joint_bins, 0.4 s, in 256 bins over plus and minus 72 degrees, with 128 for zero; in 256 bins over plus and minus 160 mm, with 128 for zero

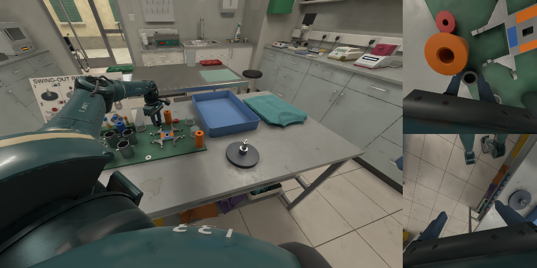R joints 136 46 -106 109 -55 97 -119, 370 -190 332, 0 0 -100, 0 100 0, 110. L joints 93 61 -123 42 -66 71 -98, 473 623 30, 0 1 -100, -97 -26 0, 35. Torso joints 315. Base. Head 35 41. Camera 98 48 491, 62 43 -66, 57 -82 0

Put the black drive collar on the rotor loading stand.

128 128 128 128 128 128 128 255 128 129 128 129 128 128 128 0 128 128 128 128 128 128
